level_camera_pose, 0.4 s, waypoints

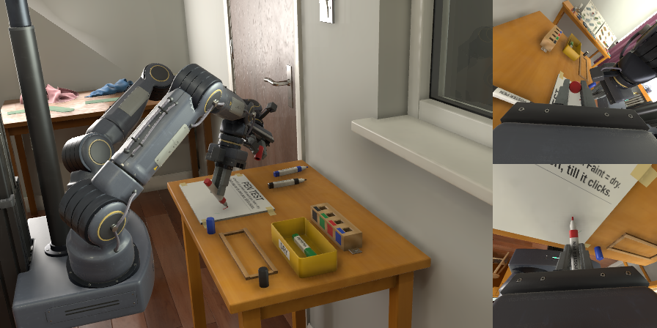R -114 577 1406, -31 89 -33, 72 0 -69, 16. L 5 520 1541, 11 29 -95, -74 -61 -27, 20. Base. Camera 645, -2 34 94, 100 6 0
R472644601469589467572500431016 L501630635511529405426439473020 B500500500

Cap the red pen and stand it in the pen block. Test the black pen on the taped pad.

R474645604470590468572500431000 L501630635511530405426439473000
